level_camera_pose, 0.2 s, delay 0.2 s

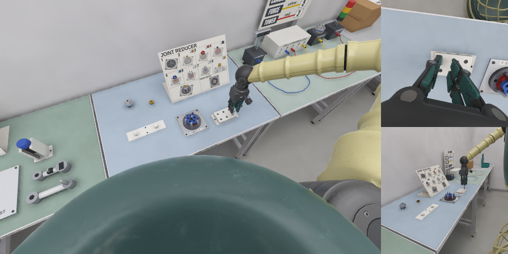R 240 758 573, 0 100 -1, -97 0 -24, 23. Base. Head -12 60. Camera 852, 0 86 51, 100 0 0
R560689393500600499403500476023 B500500500 E500500

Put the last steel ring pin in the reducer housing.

R562697394500600500403500475023
